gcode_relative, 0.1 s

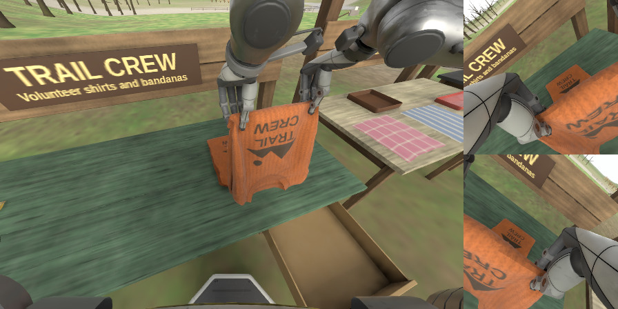R 531 -209 1192, -8 -3 -100, 94 34 -9, 6, tips 15 32 135, 25 53 135, 3 54 136, -11 51 131. L 465 -21 1191, -8 -3 -100, -94 -34 9, 4, tips 15 -32 135, 25 -52 135, 9 -53 136, -11 -52 131. Base. Head 0 46. Camera 135 -2 1412, 69 0 -72, 0 -100 0

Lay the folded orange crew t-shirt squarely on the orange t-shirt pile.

T1 G91 G1 X2.3 Y0.9 Z-6.4 A0.0 B0.0 C0.0 S0.0
T2 G91 G1 X2.5 Y0.9 Z-6.2 A0.0 B0.0 C0.0 S0.0
